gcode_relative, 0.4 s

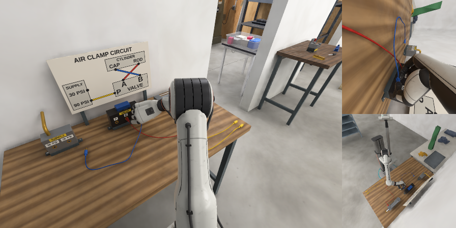R 734 -169 931, 81 5 -59, -7 100 0, 1, tips 24 50 155, 26 81 157, 9 63 92, -14 60 82, -31 58 75. Base. Camera 12 105 1558, 63 -45 -63, -58 -81 0

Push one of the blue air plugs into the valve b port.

G91 G1 X4.8 Y-0.5 Z-0.5 A0.0 B0.0 C0.0 S0.2
